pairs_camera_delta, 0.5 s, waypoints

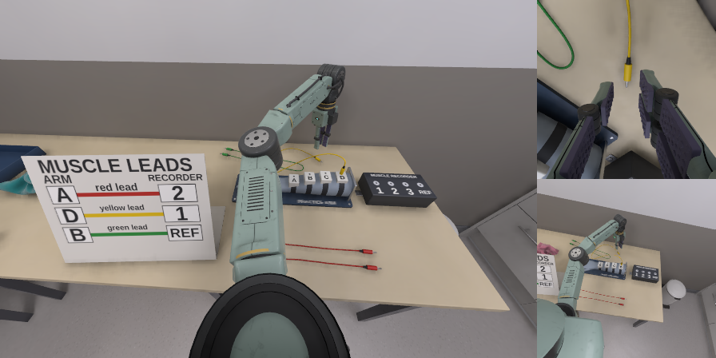R 213 -149 742, 6 72 69, 75 -49 45, 27. Base. Camera 531, 0 -68 -73

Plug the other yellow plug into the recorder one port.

position x=-2 y=+21 z=+33 rotation rx=-0.1 ry=+1.3 rz=+2.7 grip=-6
